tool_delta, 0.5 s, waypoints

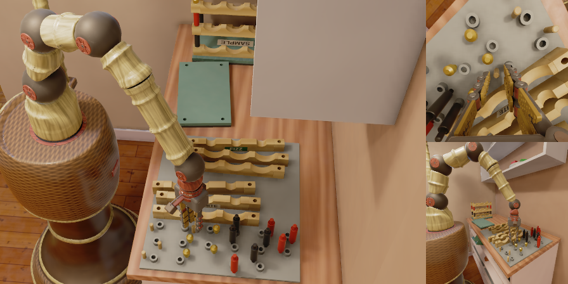R -69 1427 908, 0 100 0, -75 0 66, 28. Base. Camera 1484, 0 76 65, 100 1 0

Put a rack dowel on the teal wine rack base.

R500500510501500500500 B500500500
